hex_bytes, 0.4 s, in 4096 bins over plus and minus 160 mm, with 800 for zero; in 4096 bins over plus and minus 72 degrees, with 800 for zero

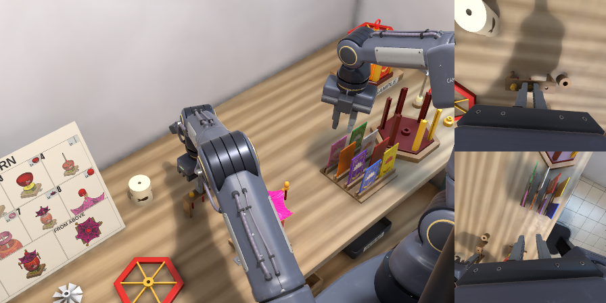R 262 909 958, 0 100 2, 92 1 -40, 24. L -73 1084 922, 0 100 -1, 77 1 64, 11. Base. Camera 1160, -1 72 69, 100 1 0

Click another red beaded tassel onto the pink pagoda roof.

800800800800800800C8D7F97FC70C800800800FF8800800800
